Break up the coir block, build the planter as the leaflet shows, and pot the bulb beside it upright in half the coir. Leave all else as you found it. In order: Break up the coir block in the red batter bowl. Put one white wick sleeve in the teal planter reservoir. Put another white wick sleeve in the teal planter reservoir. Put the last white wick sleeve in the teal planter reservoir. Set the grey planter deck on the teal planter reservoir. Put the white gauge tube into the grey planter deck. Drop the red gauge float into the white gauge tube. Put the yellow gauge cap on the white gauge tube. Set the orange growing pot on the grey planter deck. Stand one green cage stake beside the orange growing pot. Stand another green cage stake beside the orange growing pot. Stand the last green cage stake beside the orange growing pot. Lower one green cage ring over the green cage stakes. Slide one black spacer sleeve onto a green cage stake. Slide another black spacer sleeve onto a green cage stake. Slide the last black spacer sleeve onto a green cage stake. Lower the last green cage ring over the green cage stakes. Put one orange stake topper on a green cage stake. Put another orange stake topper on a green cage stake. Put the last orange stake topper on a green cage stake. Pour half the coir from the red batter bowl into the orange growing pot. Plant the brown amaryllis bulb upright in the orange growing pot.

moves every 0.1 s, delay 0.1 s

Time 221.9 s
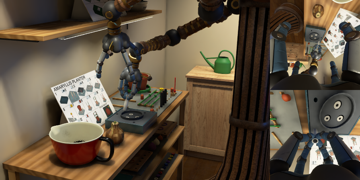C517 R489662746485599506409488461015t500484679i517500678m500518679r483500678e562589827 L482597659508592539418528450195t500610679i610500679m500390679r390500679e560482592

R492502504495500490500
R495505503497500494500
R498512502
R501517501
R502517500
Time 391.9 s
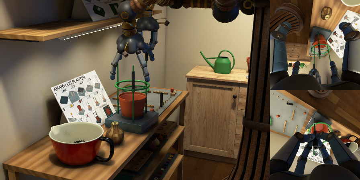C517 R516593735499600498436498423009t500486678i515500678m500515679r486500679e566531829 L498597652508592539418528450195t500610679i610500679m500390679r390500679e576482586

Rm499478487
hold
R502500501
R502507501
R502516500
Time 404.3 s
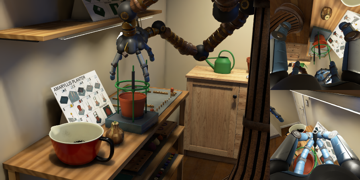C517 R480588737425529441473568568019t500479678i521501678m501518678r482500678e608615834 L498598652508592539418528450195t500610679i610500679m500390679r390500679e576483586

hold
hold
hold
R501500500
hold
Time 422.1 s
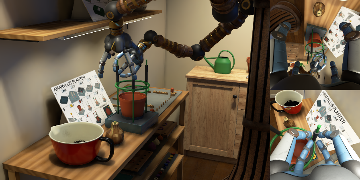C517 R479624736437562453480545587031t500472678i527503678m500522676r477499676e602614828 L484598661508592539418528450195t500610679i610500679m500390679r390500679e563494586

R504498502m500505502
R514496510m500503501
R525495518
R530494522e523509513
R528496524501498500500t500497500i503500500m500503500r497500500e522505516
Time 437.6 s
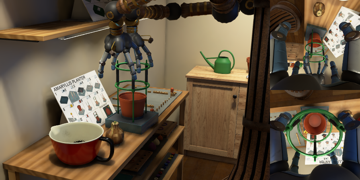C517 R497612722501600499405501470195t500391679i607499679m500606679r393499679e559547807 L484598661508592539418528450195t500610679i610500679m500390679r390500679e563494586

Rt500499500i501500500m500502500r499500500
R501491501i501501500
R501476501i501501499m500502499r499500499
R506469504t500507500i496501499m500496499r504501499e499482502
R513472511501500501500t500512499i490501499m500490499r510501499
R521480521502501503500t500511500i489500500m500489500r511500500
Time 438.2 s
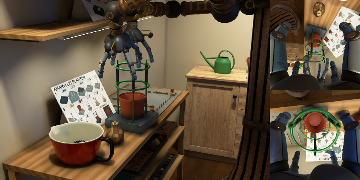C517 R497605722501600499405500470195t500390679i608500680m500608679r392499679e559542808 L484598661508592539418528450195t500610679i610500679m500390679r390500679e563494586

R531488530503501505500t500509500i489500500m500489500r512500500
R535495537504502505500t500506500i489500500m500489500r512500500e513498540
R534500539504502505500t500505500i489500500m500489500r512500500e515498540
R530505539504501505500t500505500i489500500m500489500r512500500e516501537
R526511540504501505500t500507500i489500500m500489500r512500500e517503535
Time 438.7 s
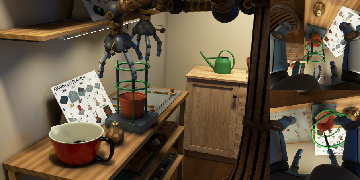C517 R512598740491599505404492473162t500407679i589500679m500589679r412500679e566539829 L484598662508592539418528450195t500610679i610500679m500390679r390500679e563493585

R521516540504502505500t500508500i489500500m500489500r512500500
R517522542504502504500t500509500i489500500m500489500r512500500
R513524543504502505500t500509500i489500500m500489500r512500500
R512528543504502505500t500509500i488500500m500488500r512500500e522509529
R510528542504502505500t500509500i488500500m500488500r512500500
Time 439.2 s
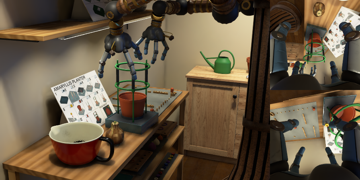C517 R522608762480597512405484475134t500419679i573500679m500573679r429500679e578544849 L484598661508592539418528450195t500610679i610500679m500390679r390500679e563494586

R507528540504502506500t500509500i488500500m500488500r512500500
R505531539504502506500t500510500i488500500m500488500r512500500
R503531538504502506500t500512500i488500500m500488500r512500500e521509520
R501532538505501505500t500512500i487500500m500487500r512500500
R498534537504501505500t500512500i487500500m500487500r512500500
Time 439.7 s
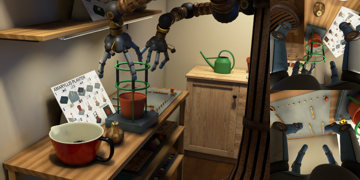C517 R524625785470593520406475477101t500435679i555500679m500555679r447500679e591550864 L484598661508592539418528450195t500610679i610500679m500390679r390500679e563494585

R496535535504502506500t500513500i487500500m500487500r512500500
R494535535504502507500t500513500i487500500m500487500r512500500e516515510
R493536535504502506500t500513500i487500500m500487500r512500500e515514509
R493537534504502506500t500513500i488500500m500488500r511500500e514516507
R492536534504501507500t500513499i493500499m500493499r506500499e515518506
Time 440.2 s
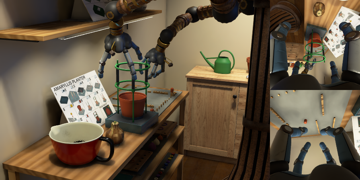C517 R520645805462588528408467477062t500455679i536500680m500536680r465500679e601558871 L484598661508592539418528450195t500610679i610500679m500390679r390500679e563494585

R492536534504501507500t500513499i495500499m500495499r504500499e514519504
R492536535503502506500t500502499i494500498m500494498r505500498e513518503
R493537534503502506500t500503498i490500496m500490496r510500497e512520501
R494536530503501506500t500503500i500500501m499500500r500500501e509519499
R496536520502501504500t500503499i499500499m500499499r501500499e505521495
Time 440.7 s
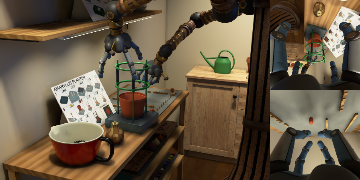C517 R515665824453581536412459478037t500468678i525500678m500525678r475500677e609568873 L484598661508592539418528450195t500610679i610500679m500390679r390500679e563494585

R498527511501501503500t500505499i495500498m500495498r504500498e502517494
R500512504501500501500t500501501i503500501m500503502r497500501e500509496
Rt500500501i499500500m500499500r501500500e499503498
Rt500498502i506500503m500506503r495500503
Rt500500501i504500501m500504501r497500501
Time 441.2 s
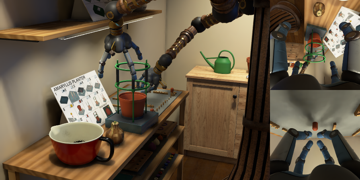C517 R513677830450578538413456477032t500472678i524500678m500524678r475500677e611574872 L484598661508592539418528450195t500610679i610500679m500390679r390500679e563494585

Rr497500501
hold
hold
hold
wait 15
R501509501
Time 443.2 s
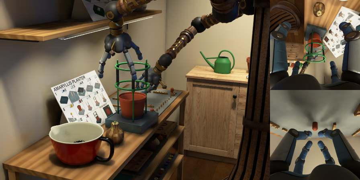C517 R513677830450578538413456477036t500472679i528500679m500528679r473500679e611574872 L484598661508592539418528450195t500610679i610500679m500390679r390500679e563494585

R501519501e498512493
R501521501500500501500e498512493
R501518500e498511493
R501514499e498509494
R501510500e499506496
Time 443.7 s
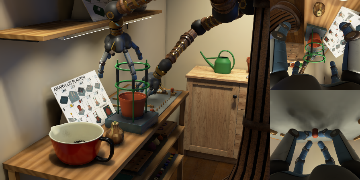C517 R513684831450578538413456477036t500472679i528500679m500528679r473500679e611579870 L484598661508592539418528450195t500610679i610500679m500390679r390500679e563494585

R502505501e498503497
hold
hold
Rt500501500i498500500m500498500r502500500
Rt500504500i496500500m500495500r505500500
hold
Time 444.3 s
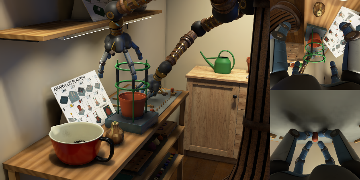C517 R513688831450578539413456477034t500474678i528500679m500528679r473500679e611580869 L484598661508592539418528450195t500610679i610500679m500390679r390500679e563494585

Rt500504501i496500500m500495500r505500500
Rt500504500i496500500m500495500r505500500
Rt500504500i496500500m500495500r505500500
Rt500505500i495500500m500495500r505500500
Rt500499500i499500500m500500499r503500500
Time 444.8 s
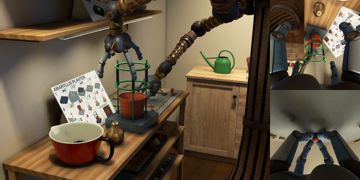C517 R513688830450578538413455477022t500480679i522500679m500521680r480500679e611581869 L484598661508592539418528450195t500610679i610500679m500390679r390500679e563494585

Rt500503498i495500497m500494496r505500497
Rt500506496i491500495m500489494r509500494
Rt500509495i488500493m500486493r512500492
Rm500488494r511500494
R501497500t500507496
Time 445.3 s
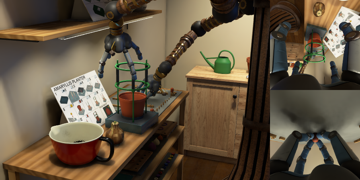C517 R513688830450578538413455477019t500481678i521500678m500520678r482500678e611580869 L484598661508592539418528450195t500610679i610500679m500390679r390500679e563494585

R501483499i489500495
R501467496i490500495
R501458487500498500500e493478506
R500455476500497500500e487476502
R499453472500497500500e485478499
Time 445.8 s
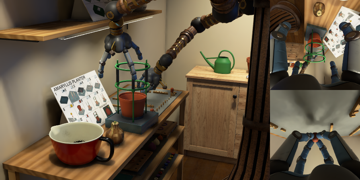C517 R513676828449578537414455476019t500481678i520500678m500520678r482500678e610574871 L484598662508592539418528450195t500610679i610500679m500390679r390500679e563494585

R500454471500497500500e485479498
R499455471500497500500e484480496
R498456470500497500500e482481493
R498457468500497500500e480482490
R497459466500497500500e478484487
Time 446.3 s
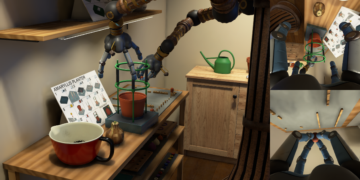C517 R512651811447578534415455471019t500481678i520500678m500520678r482500678e603562871 L484598661508592539418528450195t500610679i610500679m500390679r390500679e563494585

R496460465500497500500e477485485
R495462464500497500500e476484483
R494463463500497500500e474484479
R494464461500497500500e474486477
R493464460500497501500e474487475
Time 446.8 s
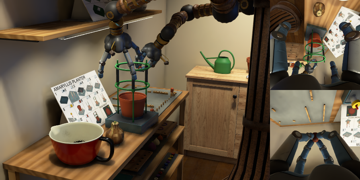C517 R509628789445578530417456465019t500481678i520500678m500520678r482500678e590553862 L484598661508592539418528450195t500610679i610500679m500390679r390500679e563494585

R493464461500497501500e474486472
R493466461500497500500e475486471
R491467460500496500500e476485470
R489471458500496500500e476487467
R487474457500497501500e476489463
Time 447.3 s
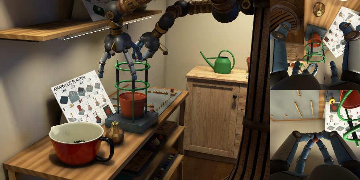C517 R503609766443578527420456460019t500481678i520500678m500520678r482500678e577545848 L484598661508592539418528450195t500610679i610500679m500390679r390500679e563494585

R485478456500497501500e478490463
R483481455500497500500e479492460
R482483455500497500500e480493457
R481485455500496501500e483492459
R479486460499496501500e486493461
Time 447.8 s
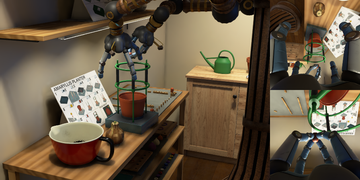C517 R493599741442578524422456455019t500481678i520500678m500520678r482500678e565539826 L484598661508592539418528450195t500610679i610500679m500390679r390500679e563494586

R477490469499497501500
R474497488
R472501505
R482502510
hold
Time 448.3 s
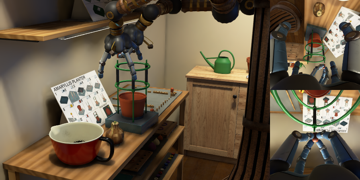C517 R480596731442578522423456453019t500481678i520500678m500520678r482500678e560538813 L484598661508592539418528450195t500610679i610500679m500390679r390500679e563494586

hold
hold
R500501501499500497500i489500494m499489495r510501495
R498503503497500494500e499501497
R498504503497500494500
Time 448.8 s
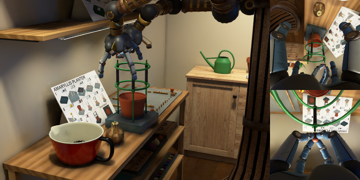C517 R478597732444580521422457453019t500481678i520500678m500520678r482500678e560538813 L484598661508592539418528450195t500610679i610500679m500390679r390500679e563494586

R500504503498500496500
R502505502
R502505501
R502505500
R501504500
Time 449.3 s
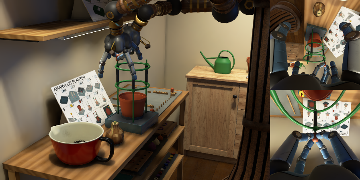C517 R478600733448583519420460455019t500481678i520500678m500520679r482500678e561540814 L484598661508592539418528450195t500610679i610500679m500390679r390500679e563494586

R501502501
hold
hold
hold
R502503500
R502507500
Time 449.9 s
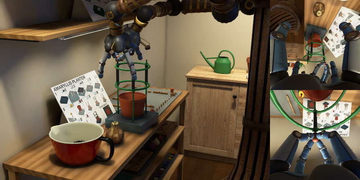C517 R477601733448583519420460455019t500481678i520500678m500520679r482500678e561541814 L484598661508592539418528450195t500610679i610500679m500390679r390500679e563494586

R502508500
R502506501
R502503501
hold
hold
Rt500505497i493500496m499491496r508501496
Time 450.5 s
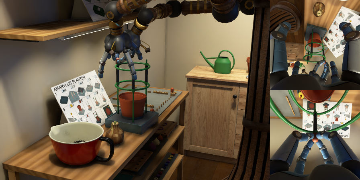C517 R478605733448583519420460455018t500482678i520500678m500520679r482500678e561543814 L484598661508592539418528450195t500610679i610500679m500390679r390500679e563494586

Rt500502499i497500499m500497499r503500499
Rt500499500i501500500m500501500r499500500
Rt500499500i501500500m500501500r499500500
Rt500498500i502500500m500502500r498500500
Rt500497500i502500500m500502500r498500500
Rt500494500i506500500m500506499r493500499
R502499500t500494501i506500501r493500500
Ri504500501m500504500
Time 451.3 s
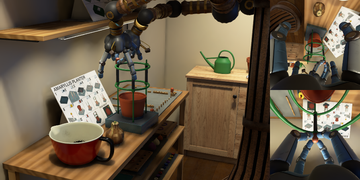C517 R477605733448583519420460455027t500477678i523500678m500524679r478500678e561543814 L484598661508592539418528450195t500610679i610500679m500390679r390500679e563494586

hold
R504497500t500499500
R514490495e499493498
R526483493e499491499
R535484505499503498500e503496511
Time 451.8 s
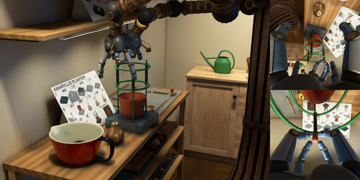C517 R479604733448583519420460455035t500473679i528500679m500528679r472500679e561542814 L484598661508592539418528450195t500610679i610500679m500390679r390500679e563494586

R538490521497506495500e507499523
R539494532495508493500e511502532
R539497537495509493500
R538504537495509493500
R536513533495509492500e516517530
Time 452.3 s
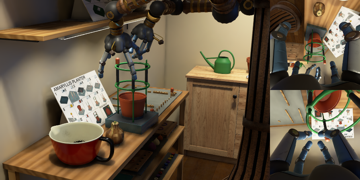C517 R498598741455587518414463464035t500473679i528500679m500528679r472500679e566542829 L484598661508592539418528450195t500610679i610500679m500390679r390500679e563494586

R534523529495509492500e516521525
R531533524495509492500e517527523
R527540520495509492500e516531517
R522544516495510493500e515532512
R516548511495509493500e514534507
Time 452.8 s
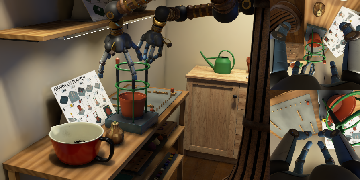C517 R517613758471595515405474484035t500473679i528500679m500528679r472500679e576555844 L484598661508592539418528450195t500610679i610500679m500390679r390500679e563494585

R512550506495509493500e512534502
R509552503495509493500e511534498
R506553501495509494500e511534496
R505553500495508494500e511533494
R506553500494508494500e512533493
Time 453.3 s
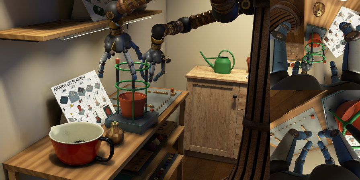C517 R523642761486599509401486504035t500473679i528500679m500528679r472500679e583574846 L484598661508592539418528450195t500610679i610500679m500390679r390500679e563494585

R506553500494509494500e512531493
R506553500495509494500e512530491
R505549500496506496500e511526491
R504542500497504498500e509521491
R503524501
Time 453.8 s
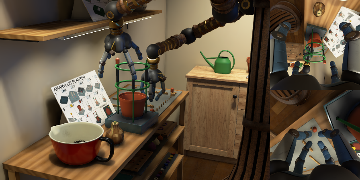C517 R526672760499600501402499520035t500473679i528500679m500528679r472500679e590590842 L484598661508592539418528450195t500610679i610500679m500390679r390500679e563494585

R501507501
hold
R501498500500500500500
hold
R501500500
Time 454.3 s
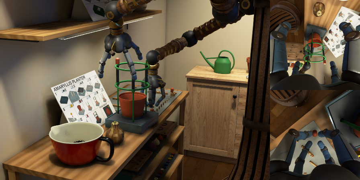C517 R526678760500600500402500521035t500473679i528500679m500528679r472500679e592593840 L484598661508592539418528450195t500610679i610500679m500390679r390500679e563494585

R501509501
R502517501
R502519501
R501517501
R501514500e499503495
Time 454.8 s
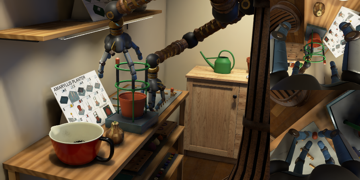C517 R526684760500600500402500521035t500473679i528500679m500528679r472500679e593596839 L484598661508592539418528450195t500610679i610500679m500390679r390500679e563494585

R501510500
R501504501
hold
Rt500503500i497500500m500497500r502500500
Rt500505500i495500500m500495500r504500500
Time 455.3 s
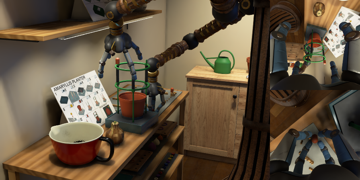C517 R526689760500600500402500521035t500473679i528500679m500528679r472500679e593597838 L484598661508592539418528450195t500610679i610500679m500390679r390500679e563494585

Rt500505500i495500500r505500500
Rt500505500i494500500m500495500r505500500
Rt500505500i494500500m500495500r505500500
Rt500505500i494500500m500495500r505500500
Rt500506500i494500500m500494500r505500500
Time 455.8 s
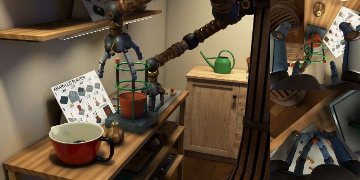C517 R526689760500600500402500521021t500480679i520500679m500521679r478500679e593597838 L484598661508592539418528450195t500610679i610500679m500390679r390500679e563494585

Rt500506500i494500500m500494500r505500500
Rt500504497i494500497m500495497r505500497
Rt500509494i487500492m500487492r513500493
Rt500514490i480500486m500480486r520500487
Rt500511494i485500491m500486492r514500492
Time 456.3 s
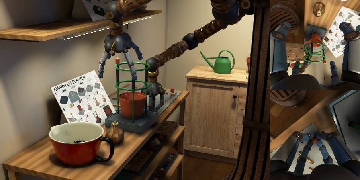C517 R526689760500600500402500521017t500482680i517500680m500518679r481500679e593597838 L484598661508592539418528450195t500610679i610500679m500390679r390500679e563494585

Rt500512493i484500490m500485491r516500491
Rt500513493i482500489m500483490r517500490
R502496501t500514492i480500488m500481489r520500489
R502483500r520500488
R503468498t500512493i483500490m500484491r517500490
R507458494t500510495i486500493m500487493r514500493e491484506
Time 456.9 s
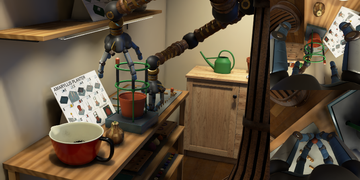C517 R526684760500600500402500521015t500482679i516500679m500517678r481500678e593597839 L484598661508592539418528450195t500610679i610500679m500390679r390500679e563494585

R512453489500499500500t500511494i484500491m500485492r516500491e489482504
R513451486500498499500t500513493i482500489m500483490r518500490e489483502
R513451485t500514492i480500488m500481489r520500489e488484499
R513451485500499499500r520500488e487483498
R514451486500498500500e487482497
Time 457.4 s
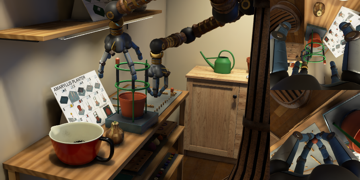C517 R532658753500600500402500520015t500482679i516500679m500518678r481500678e589588842 L484598661508592539418528450195t500610679i610500679m500390679r390500679e563494585

R514451486e486481495
R514451485500499499500e484481492
R511451484500499499500e483480490
R508452483500498499500e481479486
R503454481e479477482
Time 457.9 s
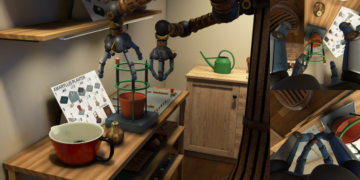C517 R538631745499600500401499517015t500482679i516500679m500518678r482500678e581577840 L484598661508592539418528450195t500610679i610500679m500390679r390500679e563494585

R498455478500499499500e478476479
R493456476500498500500e477474475
R489459475e477471472
R483463473500499499500t500512494i483500490m500484491r517500491e477455476
R479468472t500510494i485500491m500486492r515500492e477441474
